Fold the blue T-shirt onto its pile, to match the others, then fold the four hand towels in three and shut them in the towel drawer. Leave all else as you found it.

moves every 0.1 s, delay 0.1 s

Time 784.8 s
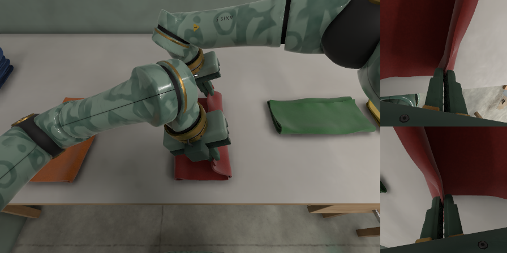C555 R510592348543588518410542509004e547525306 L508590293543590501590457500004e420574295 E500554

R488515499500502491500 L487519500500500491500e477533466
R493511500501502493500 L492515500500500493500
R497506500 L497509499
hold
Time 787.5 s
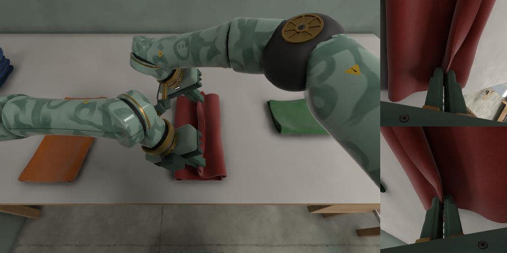C555 R504599349556581517417555511004e531532303 L502599293556583501583444500004e399558294 E500554

Le500490503
L500499500
hold
hold
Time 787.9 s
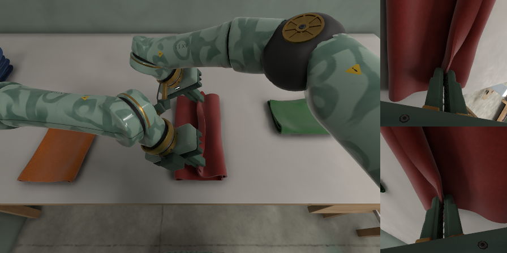C555 R504598348556581517417555511004e531531303 L502599293556583500583444500004e399551296 E500554

hold
R500500499500500500516 L500499499500500500516
hold
hold
hold
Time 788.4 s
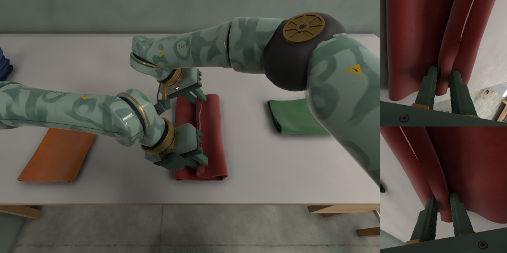C555 R504598348556581517417555511020e531531303 L502599293556583500583444500020e399551296 E500554

hold
hold
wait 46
R497499499500499503500 L497500499500500503500
R493499499500499507500 L493499499500500507500
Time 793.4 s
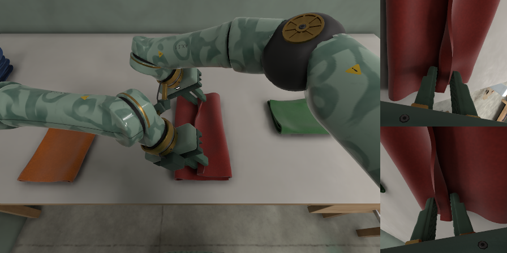C555 R504599348556581517417555511020e531532303 L502599293556583500583444500020e399551296 E500554

R489498499500498510500 L489499499500500510500
R486499499500497513500 L486499499500500513500
R484498499500497515500 L484498499500500515500
R483497499500497515500 L483496500500501516500
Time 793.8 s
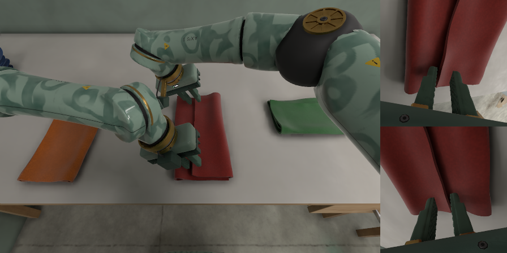C555 R499598348542589518409541508020e536531304 L497599293542591500591458500020e401545298 E500554

R482496499500497515500 L482495500500501516500
R482494500500497515500 L482494499500500515500
R485494500500498512500 L485495499500499512500
R489496499500499508500 L489496500500500509500
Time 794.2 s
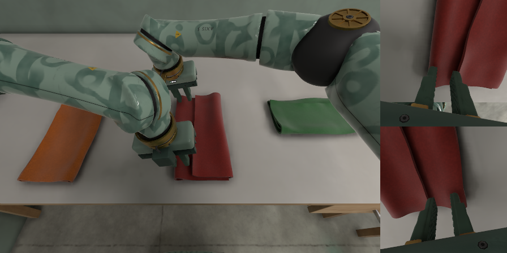C555 R491596348521596520402520504020e543532306 L489597293521598500598479500020e406533300 E500554

R494498499500499505500 L494497500500500505500
R498499500
L500500499
hold
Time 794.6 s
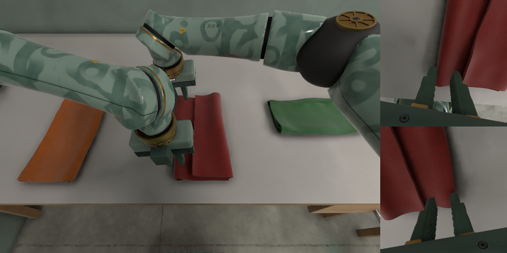C555 R489596348514597520401514503020e545533306 L487596293515599500599485500020e408529301 E500554

hold
hold
R504499499500500501520 L503499500500500501521
R507499499500500502500 L507500500500500502500
R512499500500499503500 L512500500500500504500
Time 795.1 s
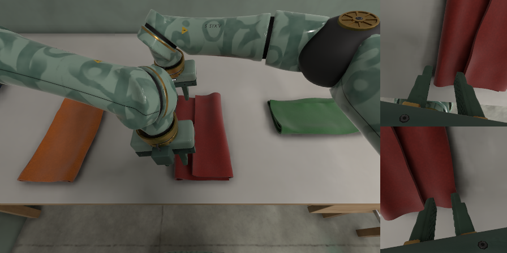C555 R490595348514597520401513503037e546533306 L488596293514599500599486500041e409529301 E500554

R515500500500499504500 L515500500500500505500
R516500499500499505500 L516500500500500505500
R516499499500499506500 L516500500500500505500
R515499500500499505500 L515499500500500505500
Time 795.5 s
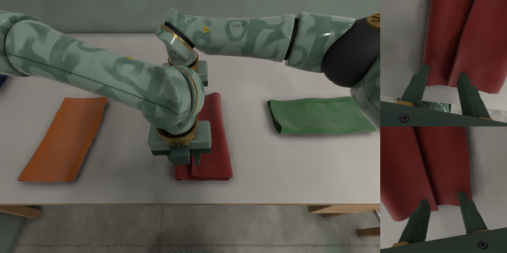C555 R496596348507598520400507501040e555534307 L494596293507600500600493500041e418526304 E500554

R515500500499499505500 L514500500500500505500
R513502499499499504500 L513503500500500504500
R512505499 L512506500
R508510500500500501500 L508510499
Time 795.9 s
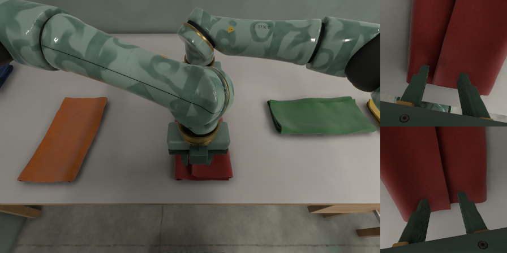C555 R502596348500598520400500499040e566535306 L500597294500600500600500500041e429524305 E500554

R505514500 L505513499
R502513499 L502512500500500500500
R501508499 L501509500
R500504499
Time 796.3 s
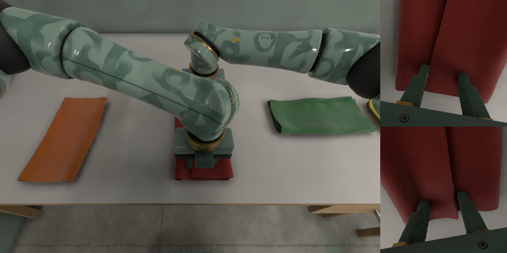C555 R504601348500598519400500500040e568539306 L502602294500600500600500500041e433527306 E500554

L500501499
hold
hold
R500500500500500500493 L500501499500500500493
hold
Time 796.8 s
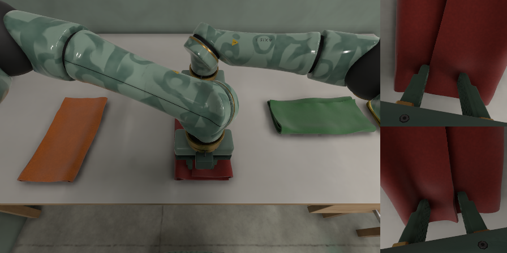C555 R504602348500598520400500500040e568539306 L502603294500600500600500500041e433528306 E500554

R499500499500500500493 L499500500500500500493
L499500500e498504500
R500500500500500500493 L499500500500500500493
R500500500
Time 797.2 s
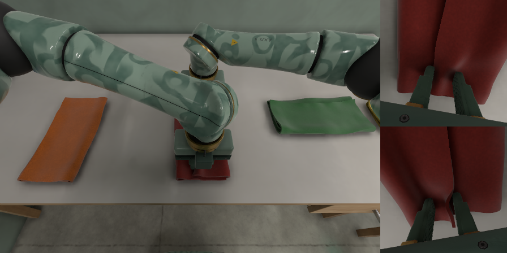C555 R504602348500598520400500500020e568539306 L502603294500600500600500500022e433529306 E500554

R500500500500500500493 L500501499500500500493
hold
R500500500501500500495 L500500500500500500494
hold
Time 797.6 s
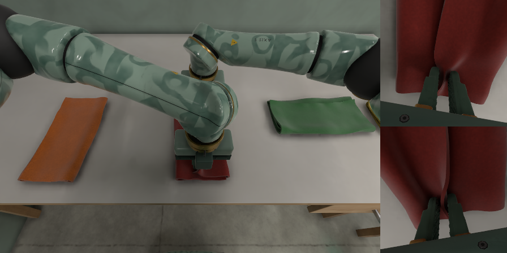C555 R504602348500598519400500500013e568539306 L502603294501600500600499500015e433529306 E500554

R500501500500500500497 L499501500500500501497
hold
R500501500500500500497 L499501499500500500497
hold
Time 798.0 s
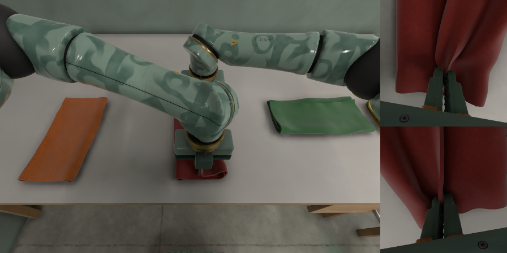C555 R504602348500598520400500500004e568539306 L502603294500600500600500500005e433529306 E500554

hold
hold
R501498500 L501497500500500500500
R502494500500500499500 L502492500500500499500
R503488500500500498500 L503487499500500497500
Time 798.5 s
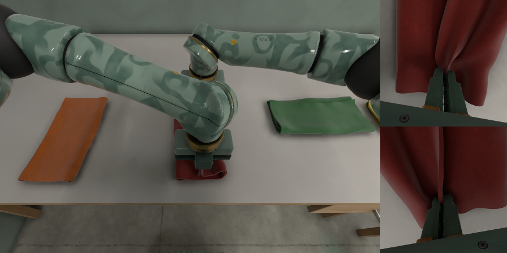C555 R504602348500598520400500500003e568539306 L502603294501600500600499500004e433529306 E500554

R505485500500501496500 L505485499500500496500
R508485499500501495500 L508486499500500496500
R511488499500501494500 L511488499500500495500
R516491500500501494500 L515491499500500493500
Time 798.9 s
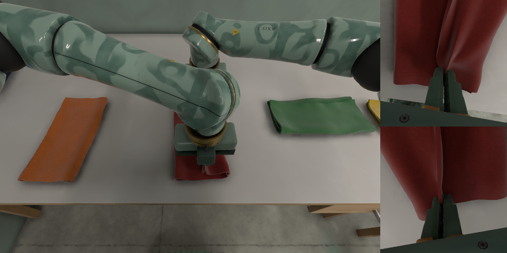C555 R506596348505598520400505501003e568534306 L504597294505600500600495500004e432526306 E500554

R518494500500501493500 L517494499500500493500
R517499500500502492500 L517499500500500492500
R514504500500502491500 L516504500500500490500
R509507500500502491500 L511507500500500491500
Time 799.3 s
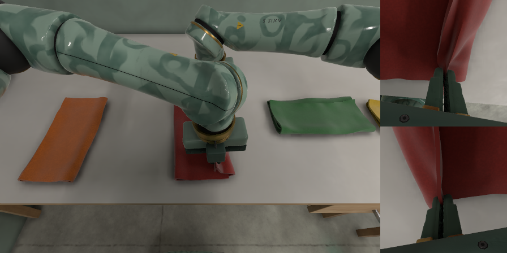C555 R513594348515597520401515503003e568530306 L511595294515599500599485500004e432528306 E500554

R505506500500501493500 L507507499500500493500
R503503499 L504504499
hold
hold
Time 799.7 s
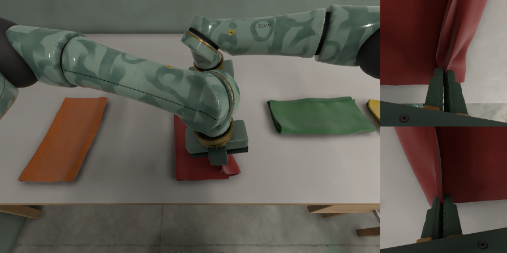C555 R516597348524595519403524504003e566530306 L515598294525597500597475500004e431534306 E500554

R500500500
hold
hold
R498501499501500498500 L499501499500500498500
